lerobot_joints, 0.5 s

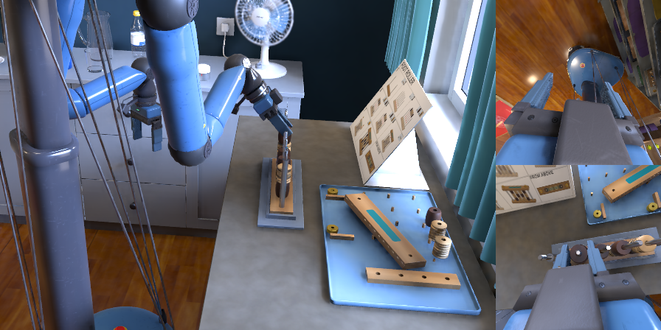R joints -33 10 105 -39 -99 62, 528 -90 164, 49 -42 -76, -65 -76 0, 34. L joints 6 -29 132 0 -103 0, 256 233 64, 0 0 -100, 10 -100 0, 94. Torso joints 744. Base. Camera -476 -1188 832, 55 69 -47, 80 -60 4
{"right_j1.pos": -32.9, "right_j2.pos": 10.0, "right_j3.pos": 104.7, "right_j4.pos": -38.7, "right_j5.pos": -98.8, "right_j6.pos": 61.9, "right_grip.pos": 37, "left_j1.pos": 5.9, "left_j2.pos": -28.6, "left_j3.pos": 131.8, "left_j4.pos": 0.3, "left_j5.pos": -103.1, "left_j6.pos": -0.1, "left_grip.pos": 100, "t1.pos": 743.5, "forward.pos": 0.0, "left.pos": 0.0, "turn_left.pos": 0.0}

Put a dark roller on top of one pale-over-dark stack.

{"right_j1.pos": -32.8, "right_j2.pos": 10.3, "right_j3.pos": 104.6, "right_j4.pos": -38.4, "right_j5.pos": -99.3, "right_j6.pos": 61.4, "right_grip.pos": 47, "left_j1.pos": 5.9, "left_j2.pos": -28.6, "left_j3.pos": 131.8, "left_j4.pos": 0.3, "left_j5.pos": -103.1, "left_j6.pos": -0.1, "left_grip.pos": 100, "t1.pos": 743.5, "forward.pos": 0.0, "left.pos": 0.0, "turn_left.pos": 0.0}
